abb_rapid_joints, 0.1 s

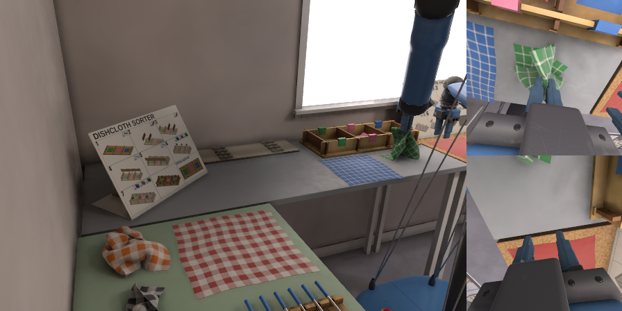R joints 15 -7 109 0 -103 -105, 383 -298 96, 0 1 -100, 100 0 0, 40. L joints -44 20 83 0 -103 44, 419 -115 132, 0 1 -100, 0 -100 -1, 10. Torso joints 787. Base. Camera -765 1124 629, 87 -32 -38, -34 -94 0
T_ROB_R: MoveAbsJ [15.4,-6.5,109.2,0.3,-102.6,-105.4], vmax, fine, tool0;
T_ROB_R: g_MoveTo 40.2;
T_ROB_L: MoveAbsJ [-44.4,19.7,82.9,-0.2,-102.9,44.4], vmax, fine, tool0;
T_ROB_L: g_MoveTo 9.6;
Set_torso [787.0];
Set_base [0.0,0.0,0.0];

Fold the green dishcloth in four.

T_ROB_L: MoveAbsJ [-45.8,19.3,81.8,-0.1,-101.4,45.7], vmax, fine, tool0;
T_ROB_L: g_MoveTo 0.5;
Set_base [0.0,-0.2,0.0];
